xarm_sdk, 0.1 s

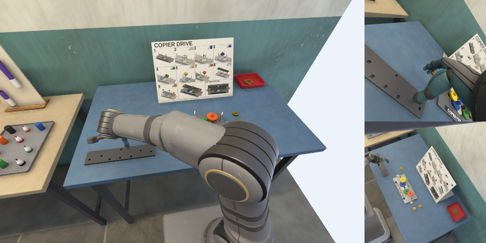R 423 285 86, 0 0 -100, 100 -2 0, 71, tips 13 -3 104, 21 81 106, 5 81 105. Base. Head -9 47. Camera 18 146 573, 68 -11 -73, -16 -99 0
arm.set_servo_cartesian([423.3, 285.1, 86.4, 179.8, 0.0, 89.1])
arm.set_gripper_position(753)
arm.move_thumb(12.9, -2.7, 104.3)
arm.move_index(20.5, 81.4, 105.7)
arm.move_middle(4.9, 81.1, 105.5)
base.move(0.0, 0.0, 0.0)
head.move(-9.2, 46.6)

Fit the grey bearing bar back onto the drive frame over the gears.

arm.set_servo_cartesian([411.1, 327.2, 53.8, 180.0, -0.2, 89.7])
arm.set_gripper_position(755)
arm.move_thumb(12.8, -3.1, 104.4)
arm.move_index(20.5, 81.6, 105.6)
arm.move_middle(4.8, 81.3, 105.4)
base.move(-0.1, 0.1, 0.0)
